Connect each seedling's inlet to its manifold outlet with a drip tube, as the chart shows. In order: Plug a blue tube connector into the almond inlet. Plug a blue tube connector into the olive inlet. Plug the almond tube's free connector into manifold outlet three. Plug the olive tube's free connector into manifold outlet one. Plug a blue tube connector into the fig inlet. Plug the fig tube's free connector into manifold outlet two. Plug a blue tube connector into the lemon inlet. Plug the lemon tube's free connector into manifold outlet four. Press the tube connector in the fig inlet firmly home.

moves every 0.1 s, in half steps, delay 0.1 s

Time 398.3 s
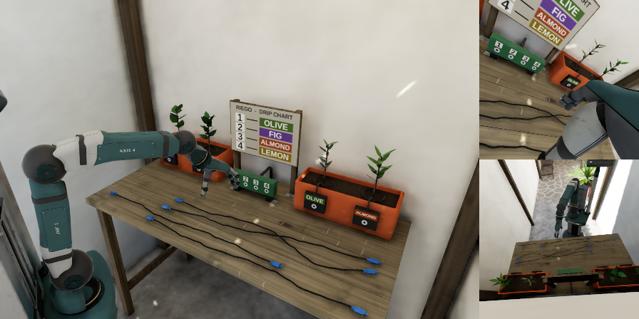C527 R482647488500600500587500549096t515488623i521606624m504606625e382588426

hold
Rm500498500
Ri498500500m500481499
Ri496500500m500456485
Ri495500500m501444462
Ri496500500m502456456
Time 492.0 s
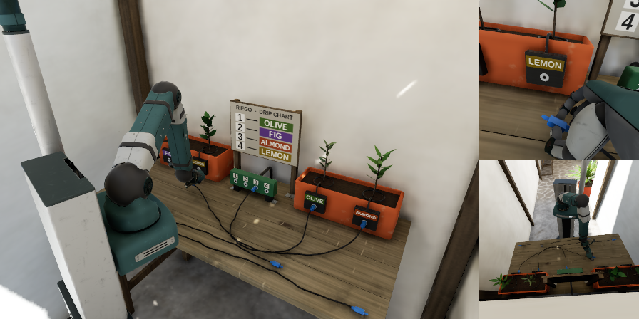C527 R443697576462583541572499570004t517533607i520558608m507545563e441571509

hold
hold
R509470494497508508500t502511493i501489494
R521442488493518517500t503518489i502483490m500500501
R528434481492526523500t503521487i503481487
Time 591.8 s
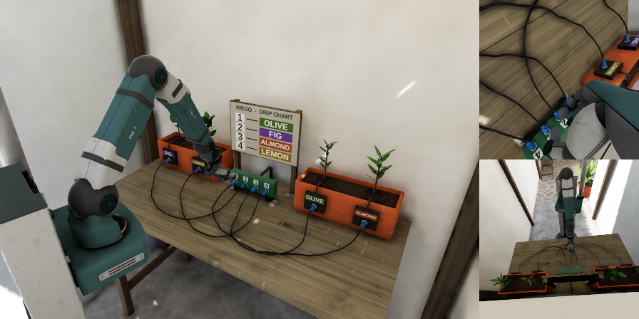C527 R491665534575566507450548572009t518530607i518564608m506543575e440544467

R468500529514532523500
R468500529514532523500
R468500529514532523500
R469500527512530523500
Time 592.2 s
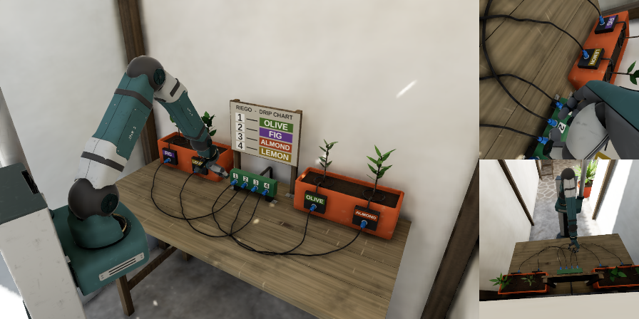C527 R484666540563577499462533586009t518530607i518564608m506543575e438545469

R469500527512530523500
R469500527512532523500
R471500527512532525500
R471500525512532523500
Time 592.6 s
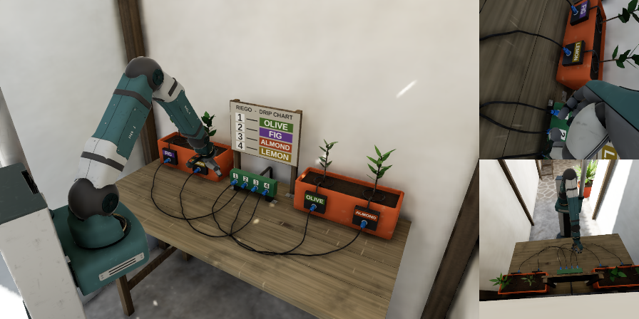C527 R478666545549587493478520595009t518530607i518564608m506543575e437546471

R471500525512532523500
R471500525512532523500
R471500525512532525500
R471502525510532524500
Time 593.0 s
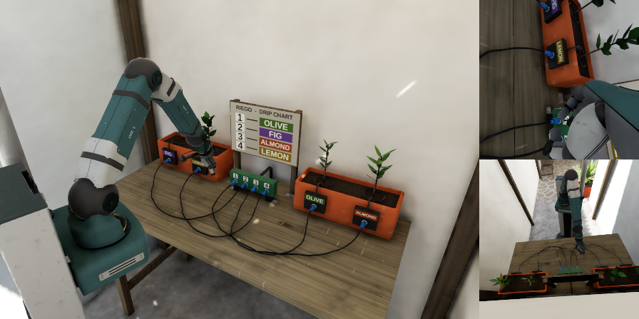C527 R472667550532594491498510600009t518530607i518564608m506543575e435547473

R471502523510532524500
R473500524512532523500
R473500524512530523500
R471502523510530524500
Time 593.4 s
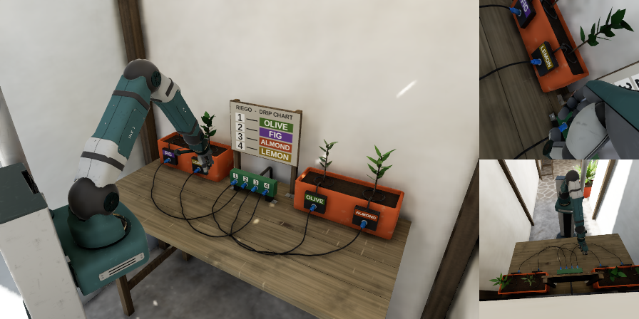C527 R466667554515599493517504598009t518530607i518564608m506543575e434548475

R471502523510532524500
R473502524510532524500
R473502524510532524500
R472502521510532524500
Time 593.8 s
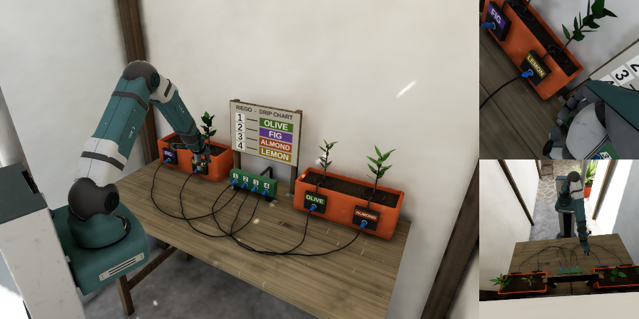C527 R460667559497600499538502592009t518530607i518564608m506543575e433549476

R472502521510532524500
R472502521510532524500
R471504523510530524500
R471504523508530524500
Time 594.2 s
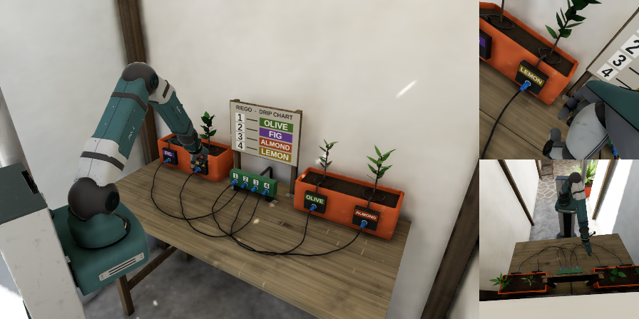C527 R454668564480598508557505582009t518530607i518564608m506543575e431551478

R472504521507532526500
R472502521509532526500
R470502521509532526500
R470504521507530526500
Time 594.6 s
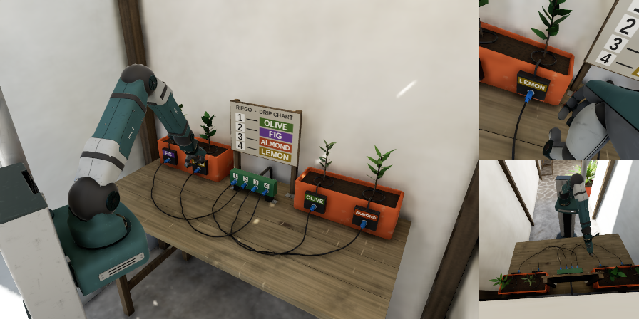C527 R447668569466592520573512568009t518530607i518564608m506543575e429552481

R470504521507530526500
R469504523507530526500
R469504523507532526500
R472504521507530526500
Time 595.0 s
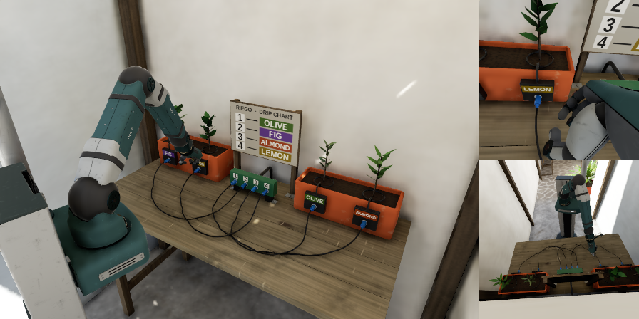C527 R440669575455582535583525549009t518530607i518564608m506543575e426555483

R470506521507530526500
R470504521505530527500
R467504522505530527500
R467504522505530527500
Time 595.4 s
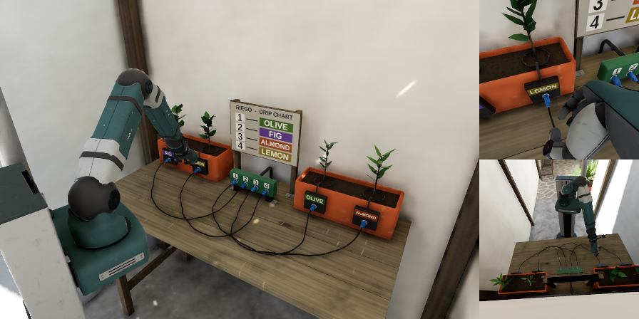C527 R434670579450573547586538534009t518530607i518564608m506543575e424556485

R470506521505530527500
R467504522505530527500
R467504522505530527500
R467504522505530527500
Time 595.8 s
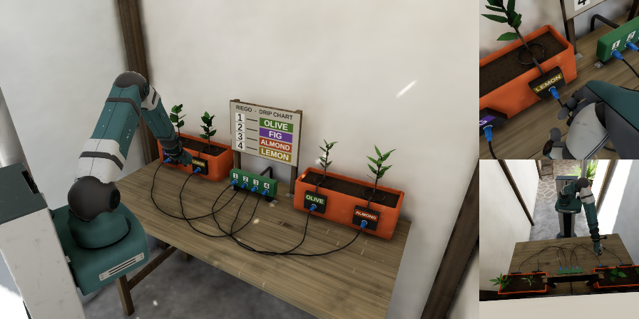C527 R428670585449561560583553517009t518530607i518564608m506543575e421559487

R467504522505530527500
R467504522503530529500
R465506522503530529500
R465506522503530529500
